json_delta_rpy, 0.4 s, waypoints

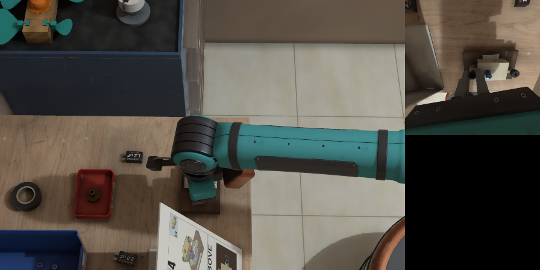R 731 -134 67, 0 0 -100, 14 -99 0, 16. Camera 719 407 1363, 0 -46 -89, -100 3 -2

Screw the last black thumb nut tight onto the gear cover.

{"arm": {"position": {"x": -0.2, "y": -0.4, "z": -0.3}, "rotation": {"roll": 0.0, "pitch": 0.1, "yaw": -5.9}, "grip": 0.10}}
